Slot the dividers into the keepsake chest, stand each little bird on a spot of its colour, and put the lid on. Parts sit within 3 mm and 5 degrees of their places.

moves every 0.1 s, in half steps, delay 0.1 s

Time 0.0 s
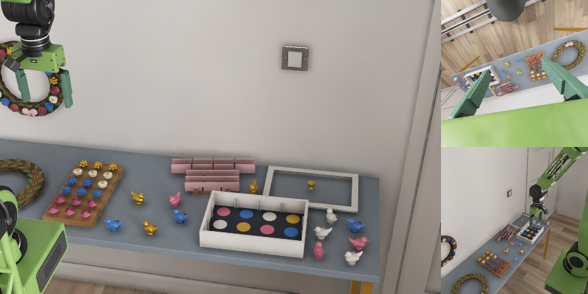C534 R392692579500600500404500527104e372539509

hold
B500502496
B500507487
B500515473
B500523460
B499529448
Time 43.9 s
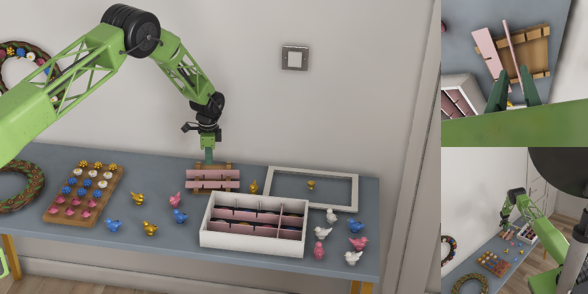C534 R486821692500600500503500600024e439669633

R499532503
R499546503500502500500
R498552501
R498548501
R500536500
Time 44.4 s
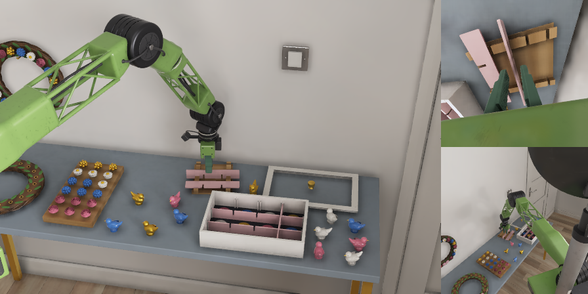C534 R486832692500600500504500600024e440679635

R502526499
R502514499500500500476
hold
hold
hold
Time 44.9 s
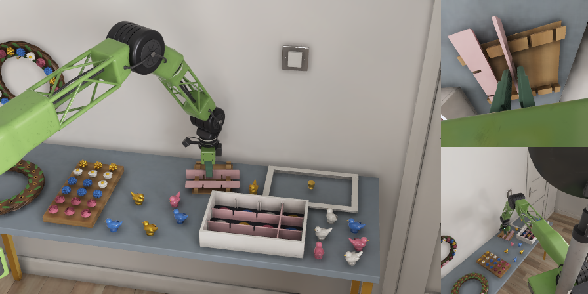C534 R486835692500600500504500600004e440682636

hold
hold
R500492500
R500480500
R500462500
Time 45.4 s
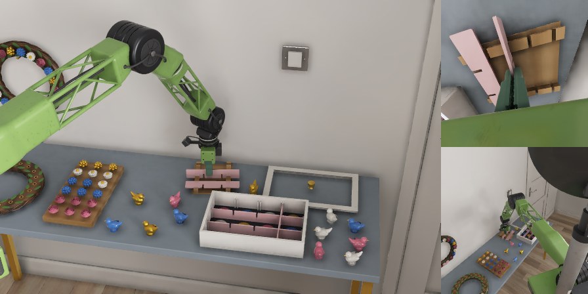C534 R486834692500600500504500600003e440681635

R500442500
R503428497500498500500
R506428487500494500500
R516446467500484500500
R528472441498472501500
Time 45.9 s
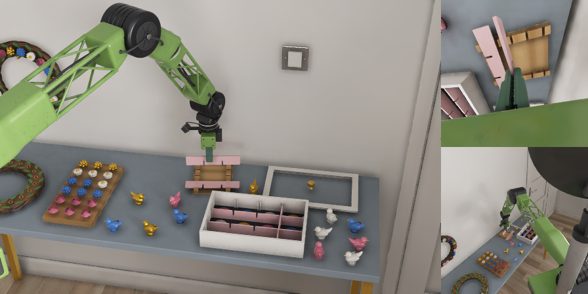C534 R488817689501600500498500600003e440665631

R538492421498462501500
R545498410500456500500
R546498406500454500500
R547500403500454500500
R547500405500454500500
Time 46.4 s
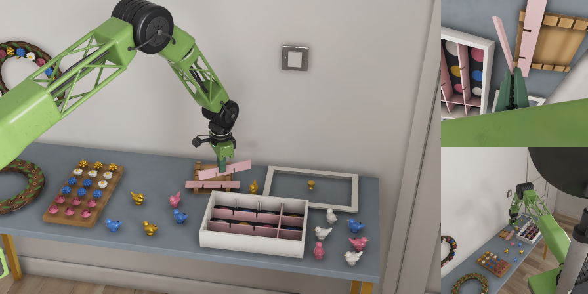C534 R500816665500600500459500591003e451659618

R547498403498454501500
R545500404498454501500
R546502406500454500500
R547500405500454500500
R547500403500454500500
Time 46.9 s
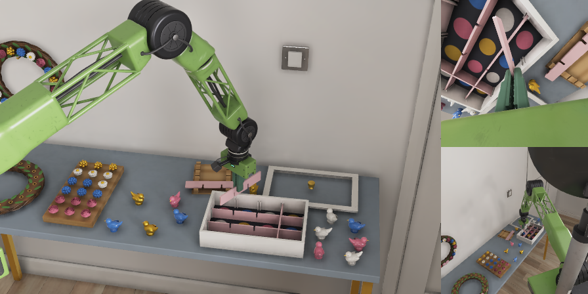C534 R513816639500600500424500565003e463655602

R543502411500456500500
R536504422500462500500
R527510444498472501500
R517520469497484499500
R507522489499494498500
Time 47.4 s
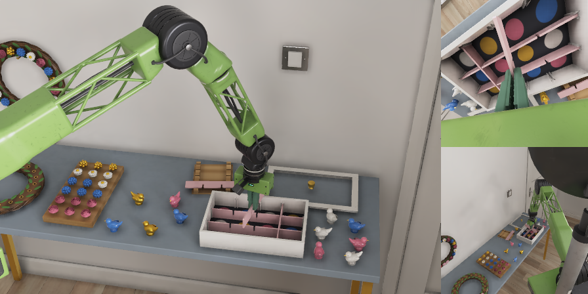C534 R522818621500600500408500539003e472656590

hold
hold
hold
hold
R500512500
R500522500500498500500
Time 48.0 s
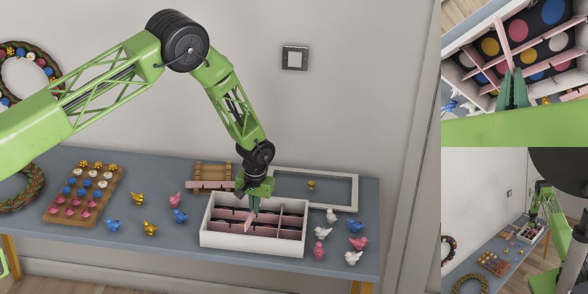C534 R522820621500600500408500539003e472658590

R502520499500492500500
R502510499500484500500
R502504499500480500500
R502506499500480500500
R502506499500482500500
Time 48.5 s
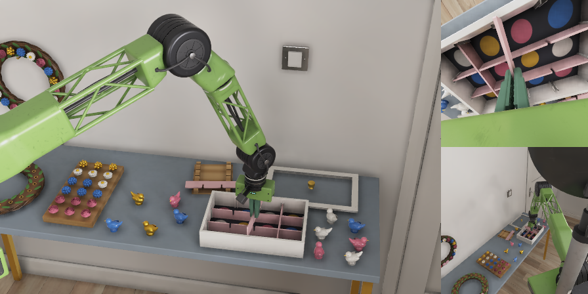C534 R522824621500600500404500527003e473661590

R502508499500484500500
R500514500
R500520500
R500524500
R500524500
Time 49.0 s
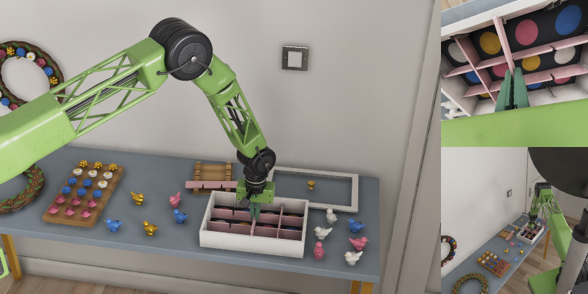C534 R523828621500600500402500519003e474665591

R500524500
R500526500
R500526500
R500522500
R500512500
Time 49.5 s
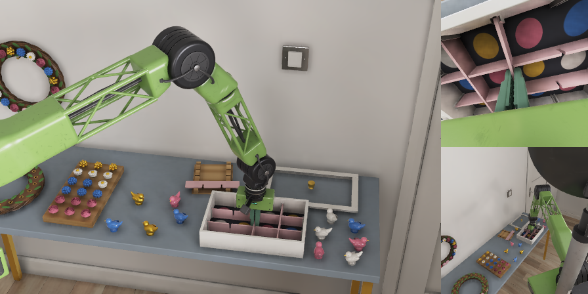C534 R523834621500600500402500519003e475670592

hold
hold
R500500500
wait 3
R500500500500500500512
hold
hold
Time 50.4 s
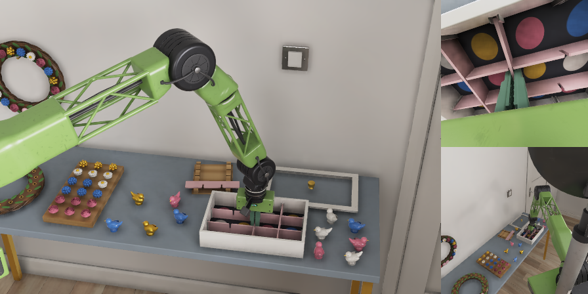C534 R523835621500600500402500519010e475670592

hold
R500496500
R500482500
R500462500
R500436500
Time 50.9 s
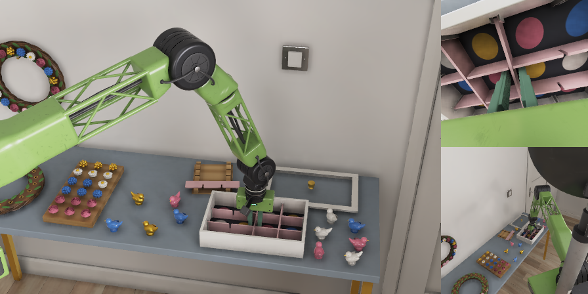C534 R523832621500600500402500519018e475667591

R498428505500494500528
R489442518500484500500
R479468537501468502500
R468486560500450500500
R458496574500436500500
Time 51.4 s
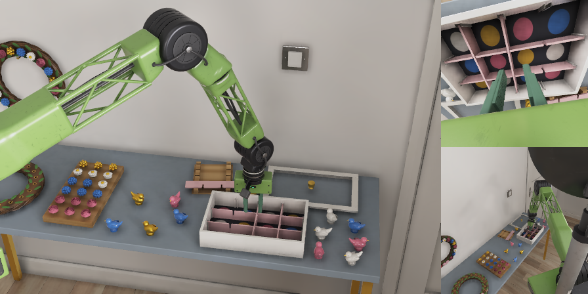C534 R518818629500600500400500495046e469656595

R452502582500430500500
R451502585500428500500
R449500585500426500500
R451500585500426500500
R453500584500426500500
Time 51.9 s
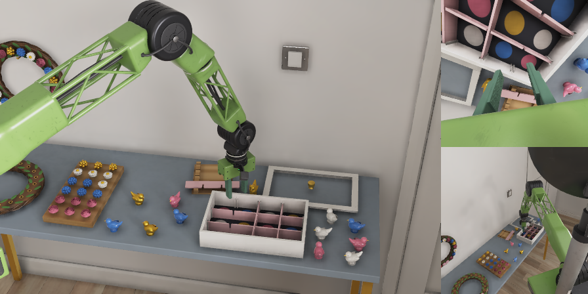C534 R506818649500600500421500439046e457658610

R451500585500428500500
R451500585500428500500
R454500582500430500500
R459500571500436500500
R467502558500450500500
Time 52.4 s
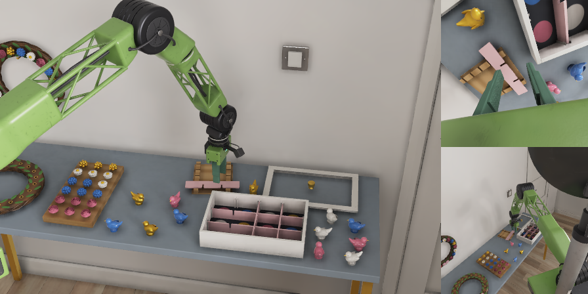C534 R493818671500600499477499403046e446661624

R480510534501470502500
R491514516503486501500
R498508505502496499500
R498500501
R500498500500500500500
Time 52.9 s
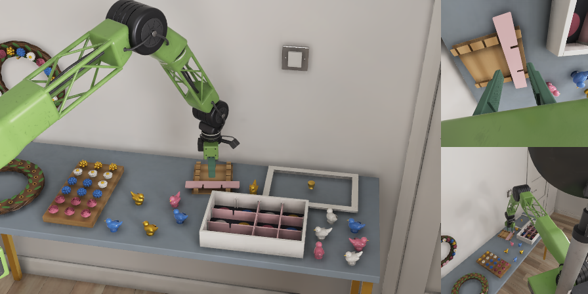C534 R489820678500600500497500400046e443663627

hold
hold
R500512500
R500524500
R501542502
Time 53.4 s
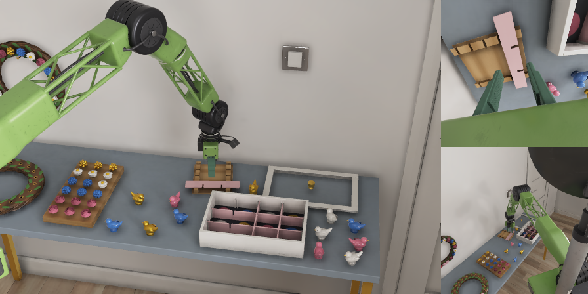C534 R489823678500600500497500400046e444666628

R503552501
R502554499500502500500
R501544502
R498532501
R500520500500500500478
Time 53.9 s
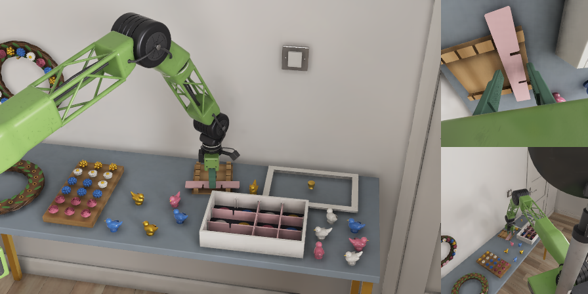C534 R489834678500600500496500400046e446676630

hold
R500502500
hold
hold
hold
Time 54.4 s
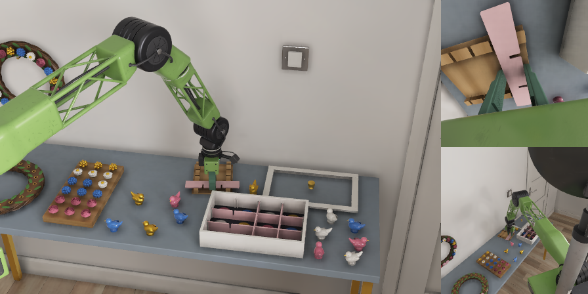C534 R489836678500600500496500400035e446677630

R500498500
R500490500
R500476500
R500454500
R499436498
R497432491500508500500
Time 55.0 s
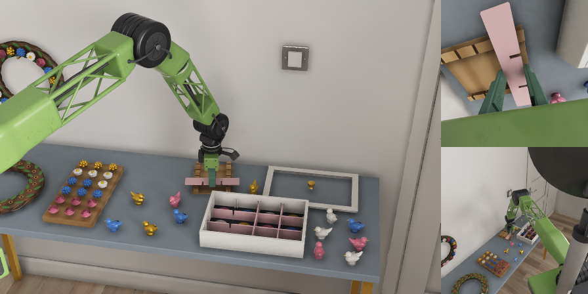C534 R489827678500600500496500400035e445669628

R492442482500518500500
R484466465500534500500
R477486451500550500500
R473498442498558501500
R473498440498560501500
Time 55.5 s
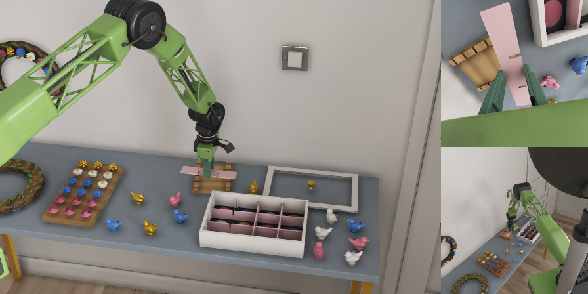C534 R485819669500600500467500406035e444656624

R472500438501560502500
R473500440501560502500
R473500442498560501500
R471500440498560501500
R473500440500560500500
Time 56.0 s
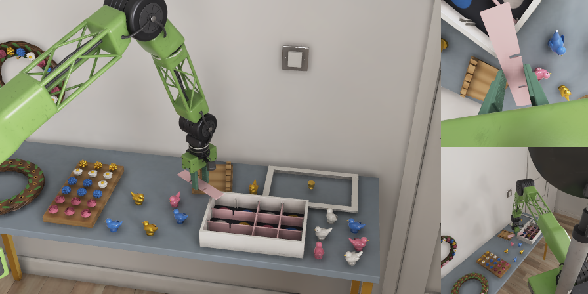C534 R478819653500600500421500439035e445649619

R473498440500560500500
R471500440498560501500
R471502440498560501500
R473500440500560500500
R473498440500560500500
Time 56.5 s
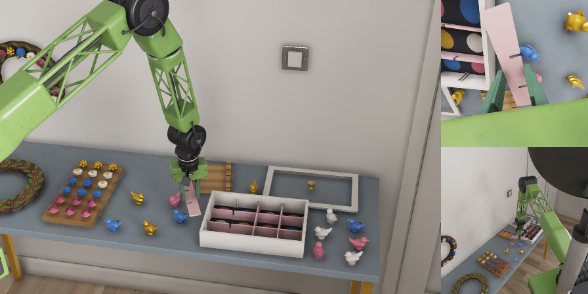C534 R470819636500600500400500491035e448644613

R473500442500560500500
R473500442500560500500
R473500440501560502500
R473502442499560503500
R475512447498554501500
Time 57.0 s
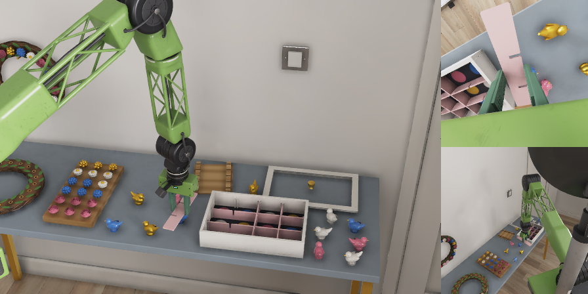C534 R463818620500600501412500547035e451641608

R478520455498544501500
R485528469500528500500
R495532487500514500500
R499524496
hold
